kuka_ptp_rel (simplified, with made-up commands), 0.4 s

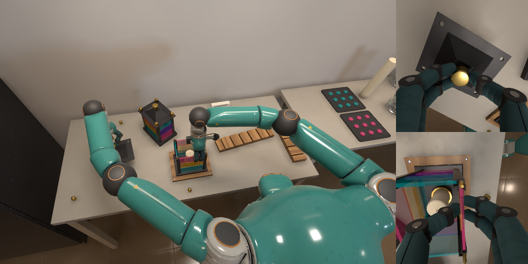R joints 104 2 -73 57 -84 89 80, 406 186 149, -7 3 -100, -99 7 8, 0, tips 0 -9 145, 12 8 146, -12 8 147. L joints 79 65 -65 40 -90 90 -68, 556 528 140, 0 0 -100, 49 -87 0, 16, tips 0 17 145, 12 -16 146, -12 -17 147. Torso joints 483. Base. Camera -37 334 953, 56 -19 -80, -28 -96 3

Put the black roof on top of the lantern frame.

R: PTP_REL {A1 0.89, A2 0.32, A3 0.57, A4 0.11, A5 0.60, A6 0.77, A7 0.14}
R: GRIP(8.6)
R: SET_thumb({thumb_x 0.0, thumb_y -12.5, thumb_z 3.6})
R: SET_index({index_x 0.0, index_y 11.9, index_z 2.6})
R: SET_middle({middle_x 0.0, middle_y 12.9, middle_z 2.6})
L: PTP_REL {A1 3.08, A2 6.47, A3 1.13, A4 15.06, A5 1.30, A6 6.14, A7 8.30}
L: GRIP(0.7)
L: SET_thumb({thumb_x 0.0, thumb_y 1.1, thumb_z 0.1})
L: SET_middle({middle_x 0.0, middle_y -1.0, middle_z 0.0})
